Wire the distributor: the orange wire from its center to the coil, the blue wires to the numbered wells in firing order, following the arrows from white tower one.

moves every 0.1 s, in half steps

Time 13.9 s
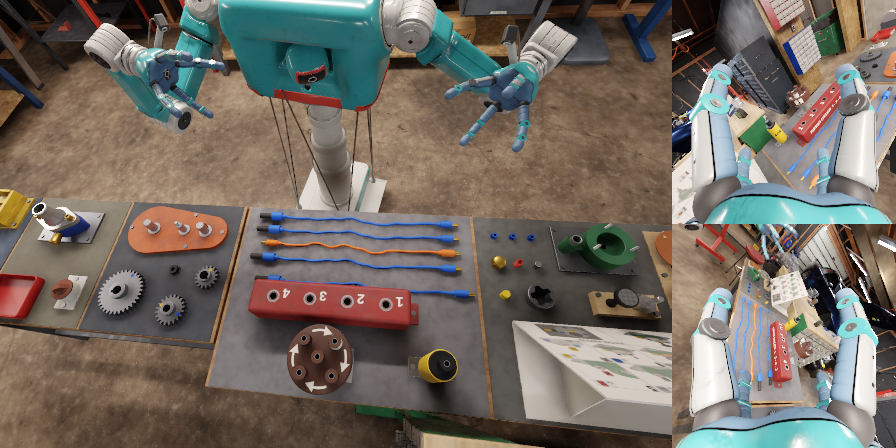C561 R423601391588518456456497410126t500427623i572500623m500572623r428500623e365659438 L556604359431507428429474565126t500573623i573500623m500427623r427500623e604659437

R500498502 L500498502
R500492502e488492507 L500492502
R501480502e471472515 L501480502e497486497
R501464502e462450521 L501464502e495472495
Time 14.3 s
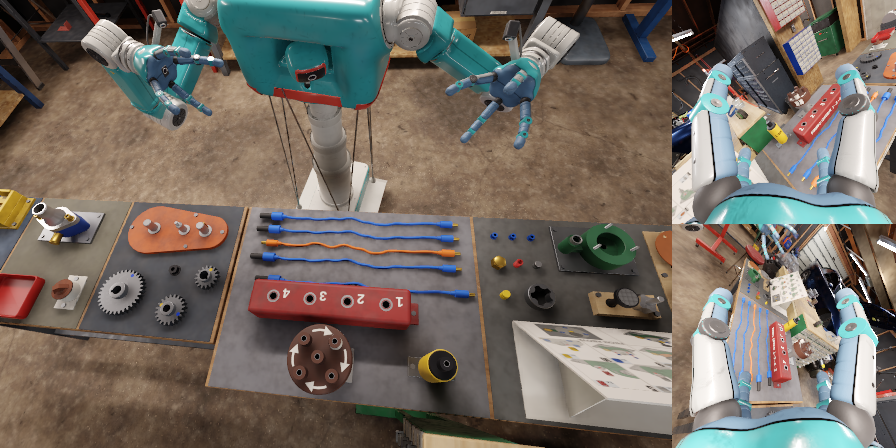C561 R423598391588518456456497410126t500427623i572500623m500572623r428500623e362656440 L556601359431507428429474565126t500573623i573500623m500427623r427500623e604658437

R500450502e460436521 L501450502e498460493
R500446502e464432518 L500446500e500454492
R500452500e474440514 L500450500e499456496
R500454500e480444513 L500454500e499460498
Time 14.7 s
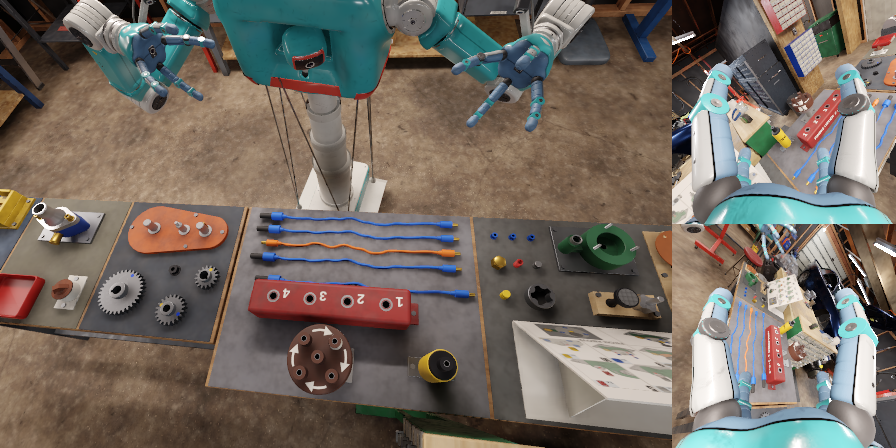C561 R423587391588518456456497410126t500427623i572500623m500572623r428500623e355642443 L556590359432507427428474565126t500573623i573500623m500427623r427500623e604648435

R500456502e482446514 L500456502e498460500
R500458502e479446517 L500458502e498462501
R500468500e480452522 L500468502e495468505
R500482500e482466520 L500482500e493484504
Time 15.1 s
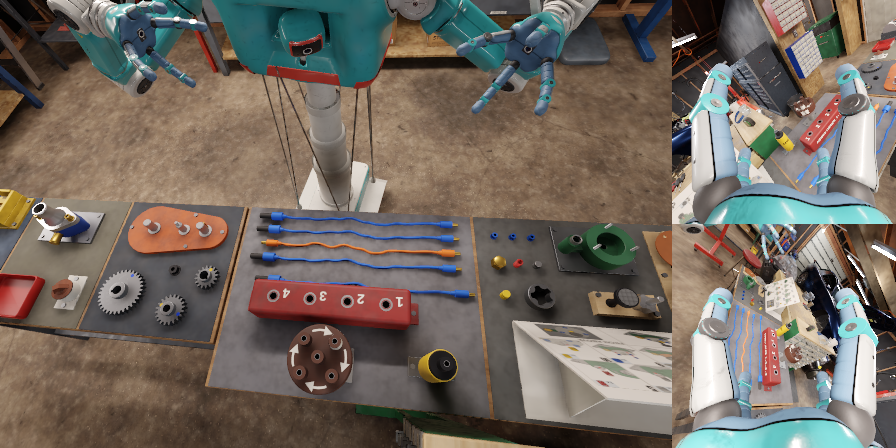C561 R423580391588518456456497410126t500427623i572500623m500572623r428500623e351630447 L556583359431507428428474565126t500573623i573500623m500427623r427500623e603640435

Re489486512
hold
hold
hold
hold
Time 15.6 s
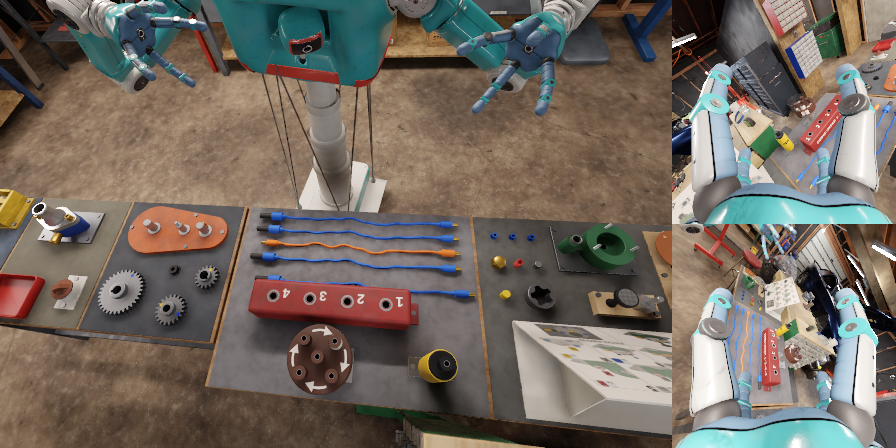C561 R423580391588518456456497410126t500427623i572500623m500572623r428500623e349628448 L556583359431507428428474565126t500573623i573500623m500427623r427500623e603640435

B501500505
B504500516
B508500533
R502498501 L503498503 B511501548
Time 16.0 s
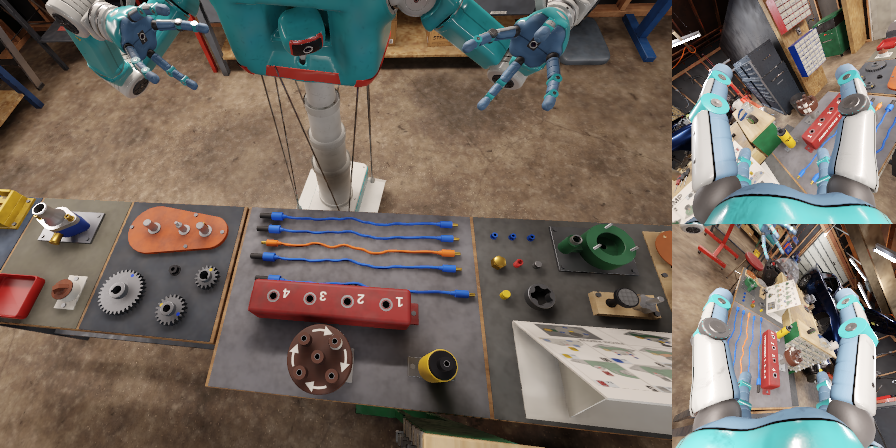C561 R426579387590518460460497408126t500427623i572500623m500572623r428500623e350628442 L560582361435507425426475562126t500573623i573500623m500427623r427500623e604640439

B514502559
R503498499 B516503566
L502498501 B517505568
B518507566
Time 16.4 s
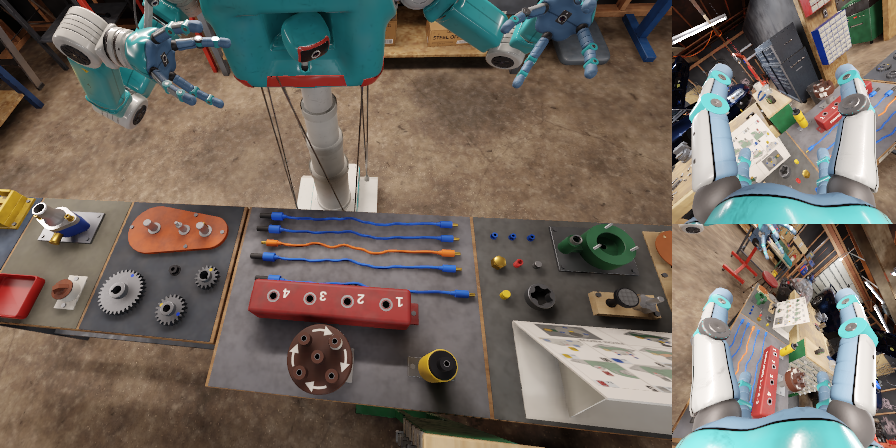C561 R443580373596518479480497402126t500427623i572500623m500572623r428500623e357628410 L580582375452507413415474545126t500573623i573500623m500427623r427500623e606640461

B517508558
B516510546
B513511537
B510513526
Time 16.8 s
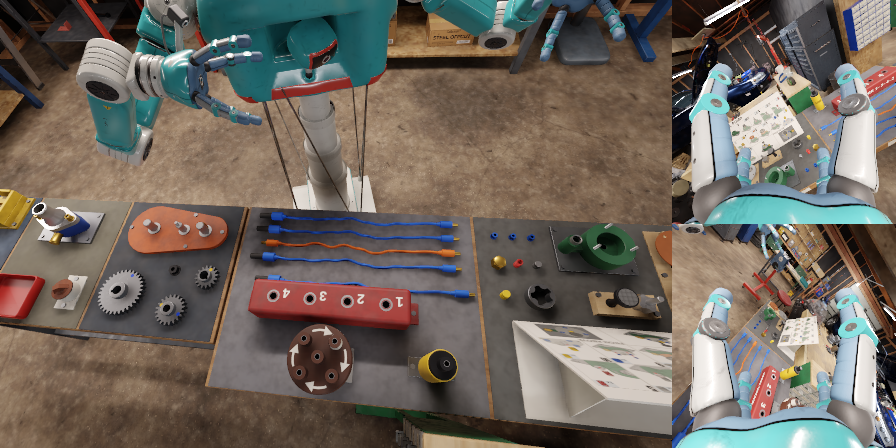C561 R461580362598518498499497400126t500427623i572500623m500572623r428500623e370628382 L595583390469507405408474528126t500573623i573500623m500427623r427500623e604640479

L498496499 B507514516
R496496505 L497496500 B504515506
B509516493
B523515478
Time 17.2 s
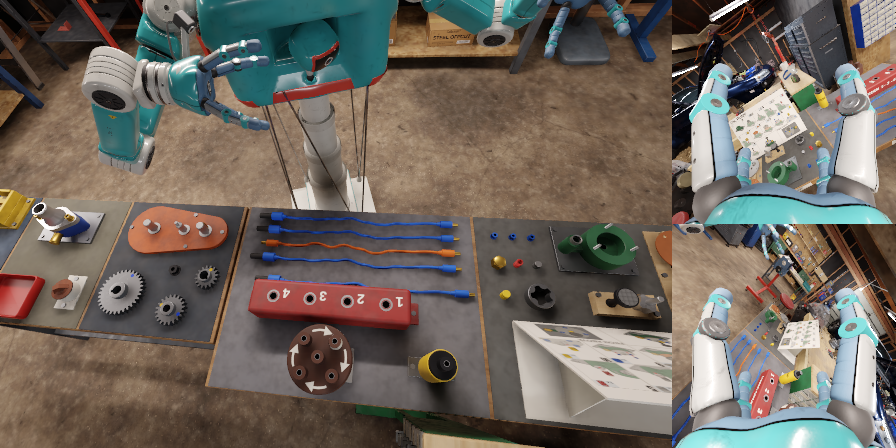C561 R464579360598518502503497400126t500427623i572500623m500572623r428500623e373628376 L597582393473507404406475525126t500573623i573500623m500427623r427500623e603640482

R504500496 B538514450
R502504483 L499502480 B548511427
B551511419
R498496506 B547509421
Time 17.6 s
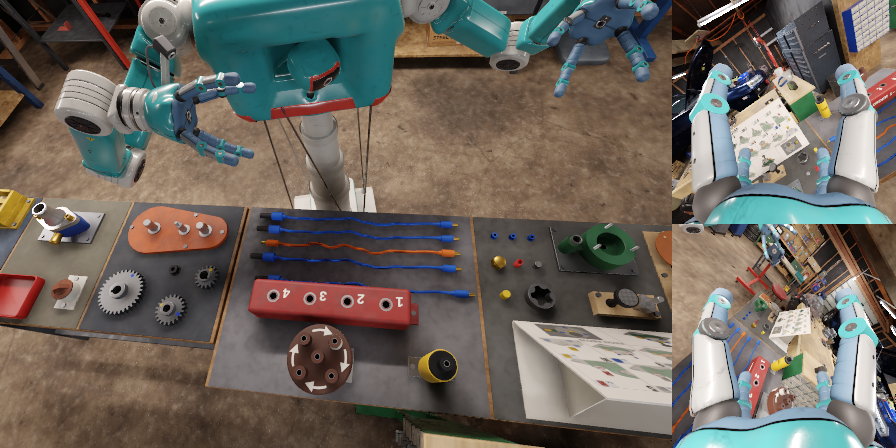C561 R456580342598518492492498400126t500427623i572500623m500572623r428500623e367628370 L591583361463507408410474534126t500573623i573500623m500427623r427500623e608639450

L504498505 B537507435
B522506452
R500496504 L498496506
L501494514
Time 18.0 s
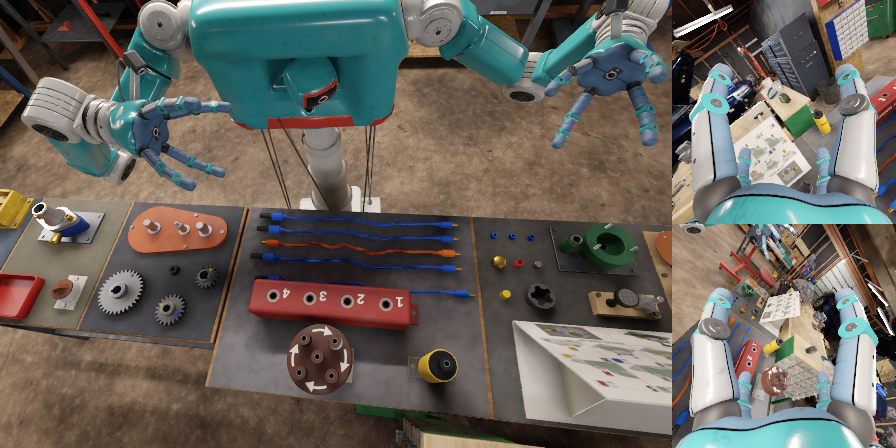C561 R446580335596518480480498402126t500427623i572500623m500572623r428500623e361628373 L583583338452508413414474545126t500573623i573500623m500427623r427500623e609639425

L504496514
hold
hold
hold
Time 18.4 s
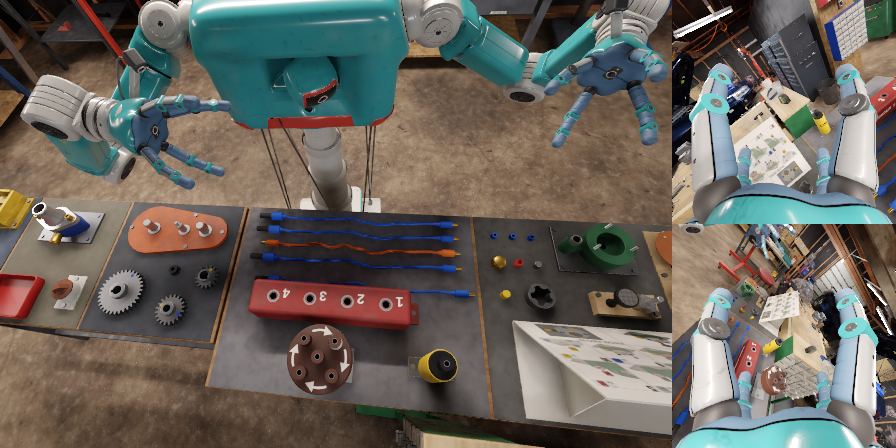C561 R446580335596518480480498402126t500427623i572500623m500572623r428500623e361628373 L583583338452507413414474545126t500573623i573500623m500427623r427500623e609640424

R502496505
hold
hold
B500500500
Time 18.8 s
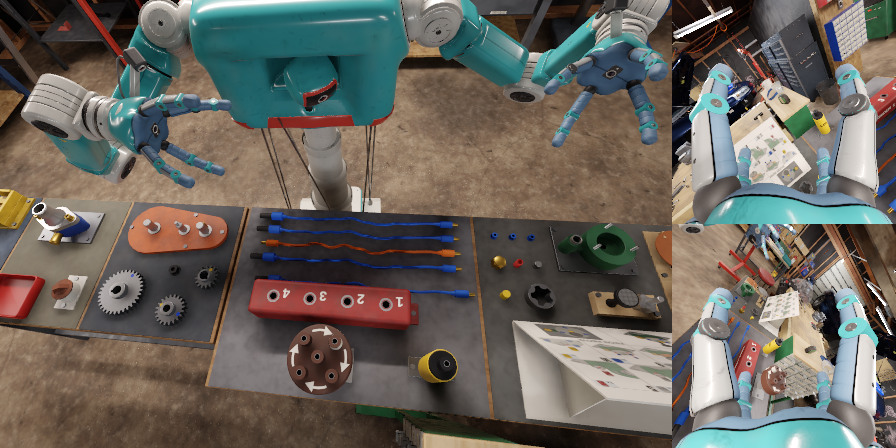C561 R447580335596518480480497402126t500427623i572500623m500572623r428500623e361628373 L583583338452507413414474545126t500573623i573500623m500427623r427500623e609640424

E488511
E464533
E438558
E424570
